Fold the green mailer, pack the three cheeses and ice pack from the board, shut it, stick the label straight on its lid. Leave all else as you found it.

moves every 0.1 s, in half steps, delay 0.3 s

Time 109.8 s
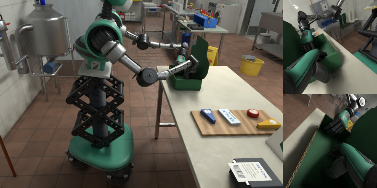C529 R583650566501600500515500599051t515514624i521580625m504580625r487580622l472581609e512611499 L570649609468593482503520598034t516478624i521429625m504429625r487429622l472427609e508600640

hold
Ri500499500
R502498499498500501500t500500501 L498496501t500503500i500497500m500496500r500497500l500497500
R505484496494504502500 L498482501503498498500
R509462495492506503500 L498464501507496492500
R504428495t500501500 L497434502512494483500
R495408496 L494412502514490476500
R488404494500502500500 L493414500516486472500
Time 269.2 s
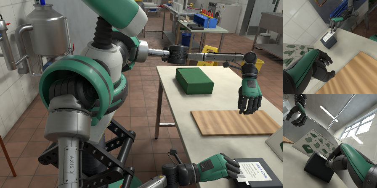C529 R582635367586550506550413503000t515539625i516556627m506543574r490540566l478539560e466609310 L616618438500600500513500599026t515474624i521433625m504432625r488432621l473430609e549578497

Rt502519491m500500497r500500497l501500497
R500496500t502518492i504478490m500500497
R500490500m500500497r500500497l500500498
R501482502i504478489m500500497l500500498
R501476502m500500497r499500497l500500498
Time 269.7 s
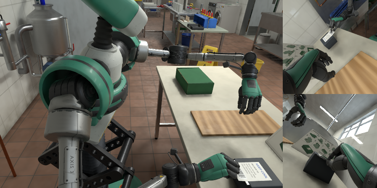C529 R583634367587550506549413503000t515543623i516554625m506543570r491540561l479539555e466609310 L616618438500600500513500599026t515474624i521433625m504432625r488432621l473430609e549578497

R501472502
R501468502m500500497r500501498l500501499
R503462500
R506456501
R506448501m500501499r499501499l500501499e509478488
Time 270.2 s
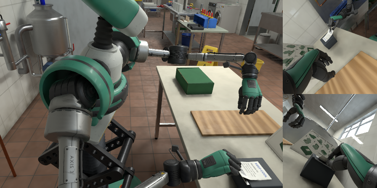C529 R583629367586550506550413503000t516544623i518553625m506543566r490540558l479539552e466607309 L616618438500600500513500599026t515474624i521433625m504432625r488432621l473430609e549578497

R503440500e509474485
R497426500e504468482
R493418500m500501499r500502499l500501499e501466482
R490434507499502498500e504478489
R493464520499504498500
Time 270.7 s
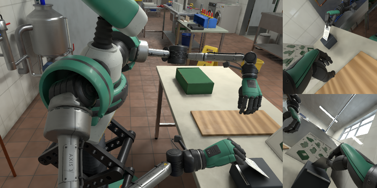C529 R584616367586550506550414503000t515544623i518553625m506544563r490541556l478541551e468601306 L616618438500600500513500599026t515474624i521433625m504432625r488432621l473430609e549578497

R497484548500508500500
R499490574500514500500
R497492598500518500500e571572569
R497492611500520500500e581576592
R498494615502520499500e581574612
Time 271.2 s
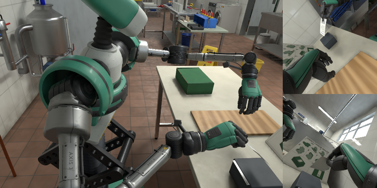C529 R583604373586550503550414502000t515544623i518553625m506545562r490543556l478542550e474605309 L616618438500600500513500599026t515474624i521433625m504432625r488432621l473430609e549578497

R498496615500520500500e574564622
R497496604500518500500e562546616
R498494585500516500500e547528600
R498496550
hold
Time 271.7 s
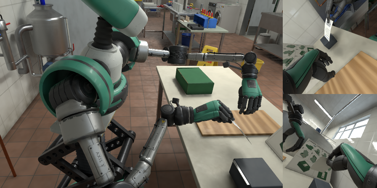C529 R582603401585550487550414493000t515544623i518553625m506545562r490543556l478542550e493622336 L616618438500600500513500599026t515474624i521433625m504432625r488432621l473430609e549578497

R500500500
hold
Rt503516493
B500504502
B500511505
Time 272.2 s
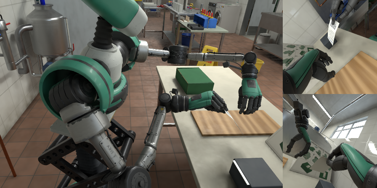C529 R582603409585550483549414490000t515544623i518553625m506545562r490543556l478542550e496623344 L616618438500600500513500599026t515474624i521433625m504432625r488432621l473430609e549578497

B499519508
B499527511
B499534515
B498541518
R500500503 B498547521
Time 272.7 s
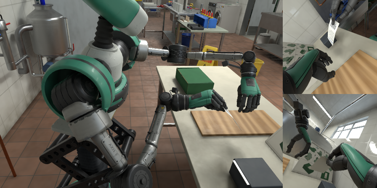C529 R583603416585550484550414491000t516544623i518553625m506545562r490543556l478542550e499623352 L617618445500600500511500599026t515474624i521433625m504432625r488432621l473430609e548578506

B497552523
B497556525
B497560526
B497563527
B497565528
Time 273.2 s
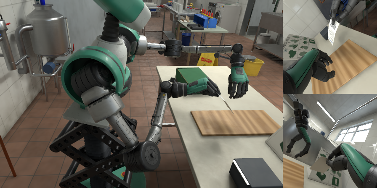C529 R586603449586550491550414494000t516544623i518553625m506545562r490543556l478542550e508623380 L618618481500600500504500600026t515474624i521433625m504432625r488432621l473430609e545578538

B496565529
B497565529
B497563528
B497561527
B497557526
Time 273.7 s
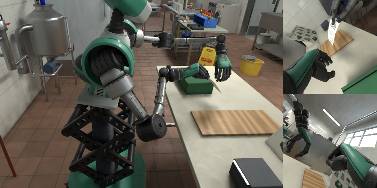C529 R588603495586550499550414499000t516544623i518553625m506545562r490543556l478542550e516623419 L616618530500600500494500600026t515474624i521433625m504432625r488432621l473430609e537578579

B497553524
B498548521
B498543518
B499536516
B499529513
